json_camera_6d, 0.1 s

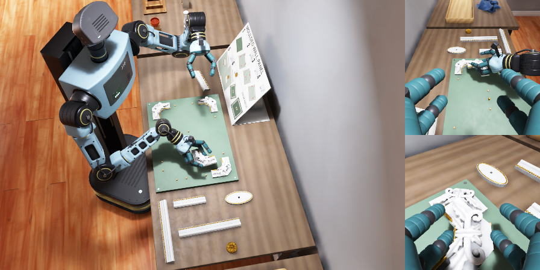R 1 104 1572, 75 61 26, -46 75 -47, 62, tips 19 -39 131, 19 39 131, -19 30 131, -19 -30 131. L 0 -255 1494, 12 99 1, -99 12 -8, 63, tips 19 40 131, 19 -39 131, -19 -39 131, -19 39 131. Base. Camera 1486, 1 -53 -85
{"right": {"position": [0.001, 0.104, 1.572], "rotation": [0.485, -0.234, -0.843, -0.456, 0.754, -0.472], "gripper": 0.062, "thumb": [0.019, -0.039, 0.131], "index": [0.019, 0.039, 0.131], "middle": [-0.019, 0.030, 0.131], "ring": [-0.019, -0.030, 0.131]}, "left": {"position": [0.000, -0.255, 1.494], "rotation": [0.082, 0.000, -0.997, -0.990, 0.116, -0.081], "gripper": 0.063, "thumb": [0.019, 0.040, 0.131], "index": [0.019, -0.039, 0.131], "middle": [-0.019, -0.039, 0.131], "ring": [-0.019, 0.039, 0.131]}, "base": [0.000, 0.000, 0.000]}

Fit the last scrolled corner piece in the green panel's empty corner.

{"right": {"position": [0.000, 0.103, 1.572], "rotation": [0.485, -0.235, -0.842, -0.456, 0.753, -0.473], "gripper": 0.062, "thumb": [0.019, -0.039, 0.131], "index": [0.019, 0.040, 0.131], "middle": [-0.019, 0.011, 0.126], "ring": [-0.019, -0.011, 0.126]}, "left": {"position": [0.000, -0.255, 1.494], "rotation": [0.082, 0.000, -0.997, -0.990, 0.116, -0.082], "gripper": 0.063, "thumb": [0.019, 0.040, 0.131], "index": [0.019, -0.039, 0.131], "middle": [-0.019, -0.040, 0.131], "ring": [-0.019, 0.040, 0.131]}, "base": [-0.046, -0.024, -0.069]}
